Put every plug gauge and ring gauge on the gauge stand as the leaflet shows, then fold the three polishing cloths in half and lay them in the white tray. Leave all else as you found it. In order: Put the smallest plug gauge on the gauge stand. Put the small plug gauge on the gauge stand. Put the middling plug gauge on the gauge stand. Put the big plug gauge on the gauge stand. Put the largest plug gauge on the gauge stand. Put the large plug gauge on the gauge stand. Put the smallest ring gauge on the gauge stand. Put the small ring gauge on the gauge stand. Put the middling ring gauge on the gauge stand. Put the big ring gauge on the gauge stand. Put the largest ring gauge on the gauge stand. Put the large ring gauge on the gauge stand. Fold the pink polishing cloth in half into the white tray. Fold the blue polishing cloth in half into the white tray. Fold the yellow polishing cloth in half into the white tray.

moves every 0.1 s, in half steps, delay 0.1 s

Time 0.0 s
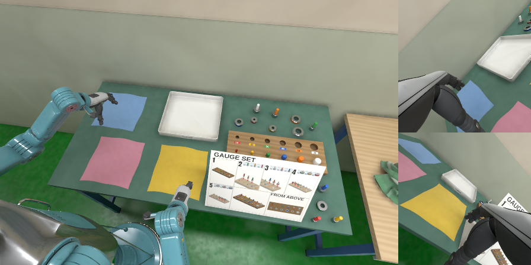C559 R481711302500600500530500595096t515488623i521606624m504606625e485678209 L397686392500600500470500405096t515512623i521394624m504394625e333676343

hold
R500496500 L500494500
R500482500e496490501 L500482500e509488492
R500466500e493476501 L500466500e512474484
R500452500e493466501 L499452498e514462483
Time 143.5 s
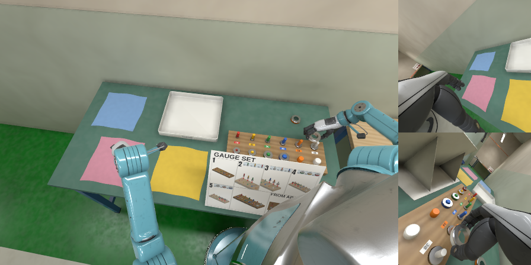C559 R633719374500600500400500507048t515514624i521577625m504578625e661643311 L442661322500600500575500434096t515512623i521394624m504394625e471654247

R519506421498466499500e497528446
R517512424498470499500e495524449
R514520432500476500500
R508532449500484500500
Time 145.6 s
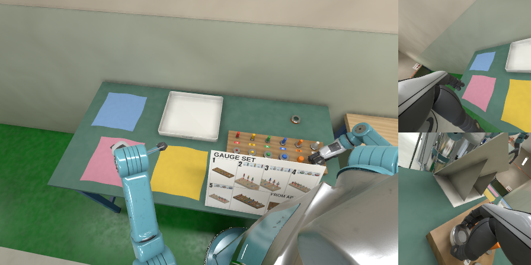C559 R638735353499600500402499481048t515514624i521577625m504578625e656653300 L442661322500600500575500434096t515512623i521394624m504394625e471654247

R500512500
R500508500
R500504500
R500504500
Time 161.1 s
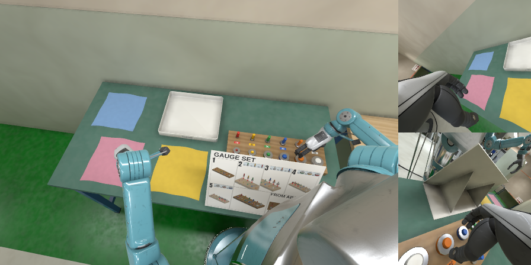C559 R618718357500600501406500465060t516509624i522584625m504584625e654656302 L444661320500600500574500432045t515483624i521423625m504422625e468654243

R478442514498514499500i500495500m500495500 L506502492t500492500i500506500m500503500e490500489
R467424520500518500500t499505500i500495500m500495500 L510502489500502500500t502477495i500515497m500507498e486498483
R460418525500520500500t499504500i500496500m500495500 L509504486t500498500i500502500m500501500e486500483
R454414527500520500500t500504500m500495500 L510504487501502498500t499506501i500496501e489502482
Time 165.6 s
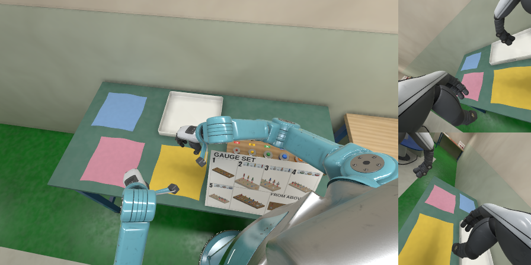C559 R487667338500600500422500562040t515519624i521574625m504574625e566655343 L450667302500600500559500419040t515480624i521426626m504426625e449661225

B518541467
B520545464
B522549461
B523552458
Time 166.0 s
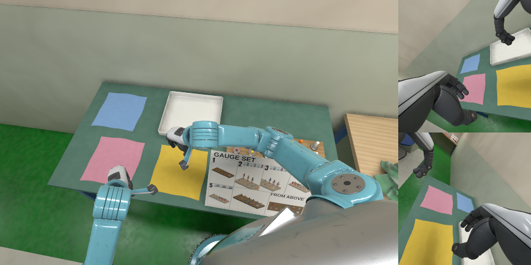C559 R478667336500600500429500570040t515519624i521574625m504574625e557655333 L437667305500600500549500413040t515480624i521426626m504426625e428661229

B524555456
L498500500 B526558454
B528560452
B529562450
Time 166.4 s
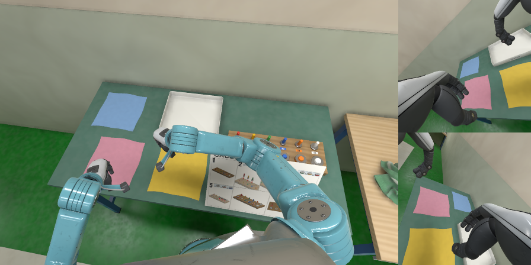C559 R466667336500600500440500580040t515519624i521574625m504574625e543655322 L421667311500600500536500407040t515480624i521426626m504426625e401661237

B529563448
B529564447
B530565447
B530566448
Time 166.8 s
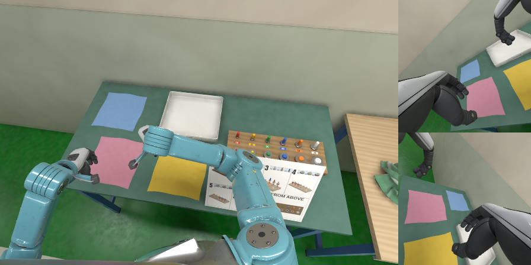C559 R453667339500600500453500589040t515519624i521574625m504574625e527655312 L404667321500600500521500402040t515480624i521426626m504426625e373661251

B530565448
B529564448
B529563448
B528562450
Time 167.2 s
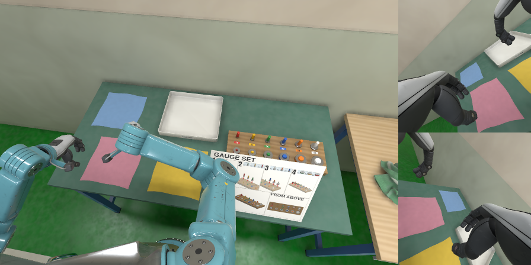C559 R440667343500600500468500595040t515519624i521574625m504574625e509655304 L389667333500600500505500400040t515480624i521426626m504426625e347661270

B527560452
B526558454
B525555456
B523552458
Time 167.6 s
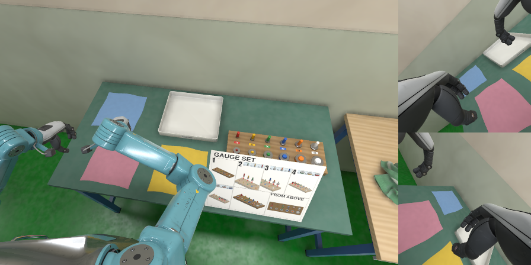C559 R430667348500600500481500598040t515519624i521574625m504574625e496655301 L378667345500600500492500400040t515480624i521426626m504426625e331661285

B522548461
B520544464
B517540468
B515536471
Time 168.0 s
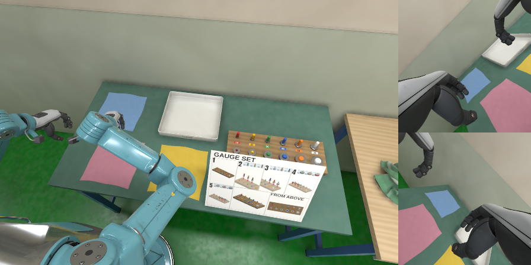C559 R421667355500600499494501600040t515519624i521574625m504574625e478655299 L370667358500600500479500402040t515480624i521426626m504426625e313661307

B513531475
R502500499 B511527479
B509522483
B507516487
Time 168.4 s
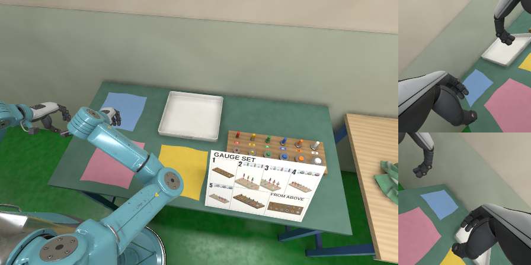C559 R417667358500600499500501600040t515519624i521574625m504574625e470655299 L366667365500600500472500404040t515480624i521426626m504426625e305661318

B505510491
B502505496
hold
hold
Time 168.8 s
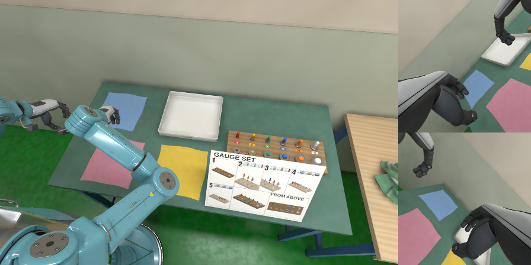C559 R416667359500600499502501600040t515519624i521574625m504574625e468655299 L365667367500600500471500404040t515480624i521426626m504426625e304661321

hold
hold
hold
R500504500 L500504500
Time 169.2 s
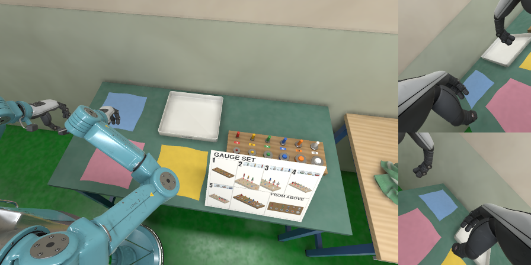C559 R416667359500600499502501600040t515519624i521574625m504574625e468655299 L365667367500600500471500404040t515480624i521426626m504426625e304661321

R500514500e492522498 L500514500e505520497
R500530500e487544499 L500530500e510538496
R500542500e487556499 L500542500e510550496
R501550502e491558496 L501552502e507554493
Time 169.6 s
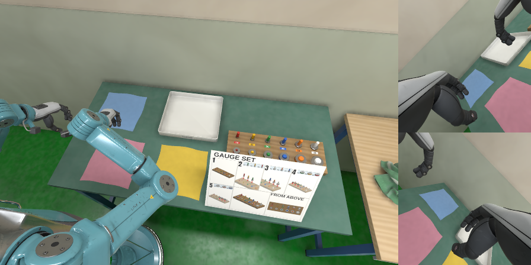C559 R416673359500600499502501600040t515519624i521574625m504574625e466663298 L365673367500600500471500404040t515480624i521426626m504426625e305668320

R500552500e491556496 L500552500e506554494
R500544500e491552501 L500544500e506550498
R500544500e492552503 L500542500e506548501
R500544500e492552503 L500544500e506548501
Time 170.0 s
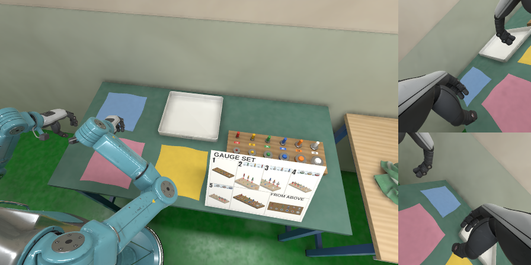C559 R416683359500600499502501600040t515519624i521574625m504574625e465674298 L365683367500600500471500404040t515480624i521426626m504426625e306679319

R500542500e493550504 L500542500e507548503
R500542500e493550504 L500542500e508548502
R500542500e492552503 L500542500e508550502
R500542500e490552504 L500544500e507550500
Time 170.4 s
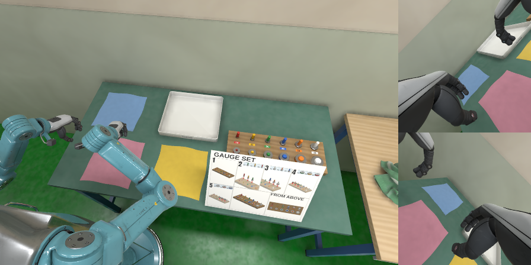C559 R416692359500600499502501600040t515519624i521574625m504574625e463686299 L365692367500600500471500404040t515480624i521426626m504426625e307690319

R500542500e490552504 L500542500e508550502
R500538500e490552506 L500538500e509548504
R500528500e489548512 L500528500e514544510
R500514500e486532509 L500512500e513528506
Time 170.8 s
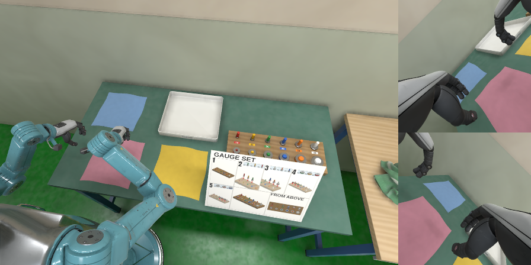C559 R416700359500600500502500600040t515519624i521574625m504574625e461697300 L365700367500600500471500404040t515480624i521426626m504426625e309700320

hold
hold
hold
hold
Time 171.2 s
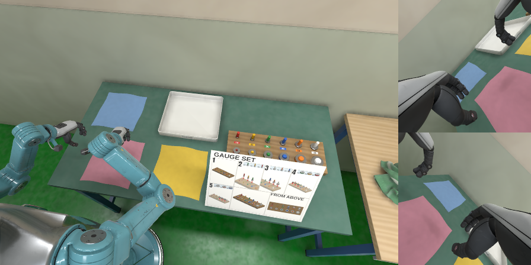C559 R416700359500600500502500600040t515519624i521574625m504574625e460698300 L365700367500600500471500404040t515480624i521426626m504426625e310702320

R500504500 L500506500
R499516498 L499516498
R498532497500502500500 L497532499
R497550495 L494550499
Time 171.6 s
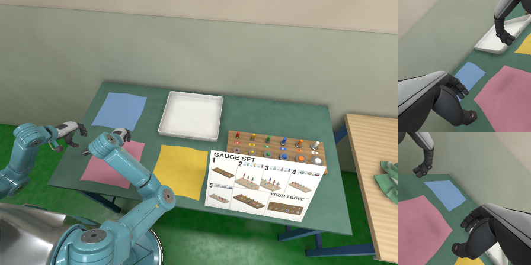C559 R416704359500600499503501600040t515519624i521574625m504574625e460700298 L365704367500600500471500404040t515480624i521426626m504426625e309703319

R495566496500502500500 L494566499
R493580493500504500500 L494580499
R493590493 L492590498500498500500
R495590492502504499500 L493592497
